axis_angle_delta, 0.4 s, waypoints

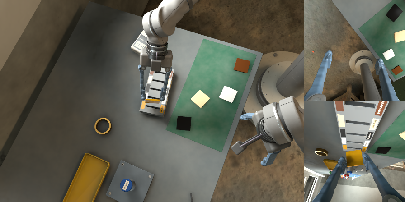R 746 5 88, 37 54 -76, -92 36 -19, 48. L 504 260 155, 0 0 -100, 0 -100 0, 124. Camera 724 305 962, 4 -31 -95, -94 31 -14

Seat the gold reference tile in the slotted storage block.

right position: 0.9 0.4 -1.0; rotation: 0.58 0.42 -0.70 15.0; gripper: 4.2
left position: 0.0 0.0 0.0; rotation: -0.95 0.22 -0.24 0.1
